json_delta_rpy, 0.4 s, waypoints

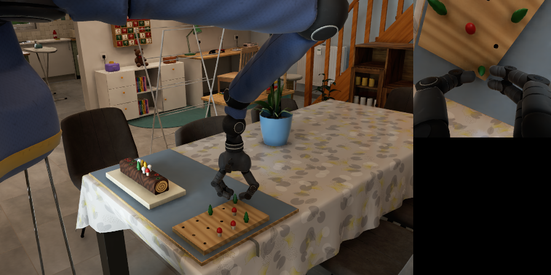R 673 -390 47, 0 0 -100, 3 100 0, 23, tips 0 -24 159, 15 22 160, -15 22 160. Camera -398 -737 670, 87 36 -34, 37 -93 -4

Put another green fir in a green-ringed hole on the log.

{"arm": {"position": {"x": -0.8, "y": -0.2, "z": -8.5}, "rotation": {"roll": -0.3, "pitch": 0.0, "yaw": 0.1}, "thumb": {"thumb_x": 0.0, "thumb_y": -0.6, "thumb_z": 0.0}, "index": {"index_x": 0.0, "index_y": 0.3, "index_z": 0.8}, "middle": {"middle_x": 0.0, "middle_y": 0.3, "middle_z": -0.1}}}
